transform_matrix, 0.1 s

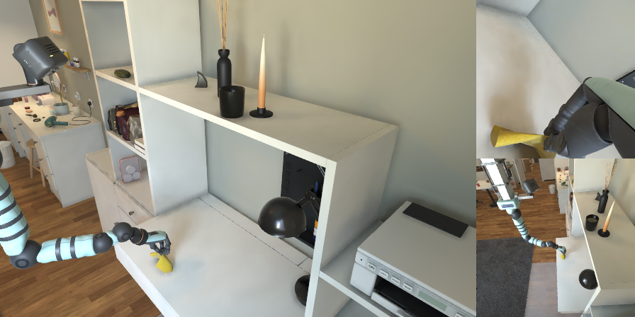R 472 -141 73, 20 -19 -96, 98 11 18, 0, tips 14 37 126, 21 49 125, 5 48 125, -11 47 122, -28 48 110. Base. Camera -12 -1134 1056, 61 65 -45, 73 -68 0
matrix: -0.070 0.978 0.195 0.472 0.977 0.106 -0.185 -0.141 -0.202 0.178 -0.963 0.073; gripper: 0.000; thumb: 0.014 0.037 0.126; index: 0.021 0.049 0.125; middle: 0.005 0.048 0.125; ring: -0.011 0.047 0.122; little: -0.028 0.048 0.110
base: 0.000 0.000 0.000

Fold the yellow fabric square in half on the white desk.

matrix: -0.129 0.970 0.206 0.467 0.971 0.166 -0.173 -0.139 -0.202 0.178 -0.963 0.071; thumb: 0.016 0.052 0.121; index: 0.020 0.043 0.123; middle: 0.005 0.045 0.124; ring: -0.010 0.047 0.122; little: -0.028 0.048 0.109
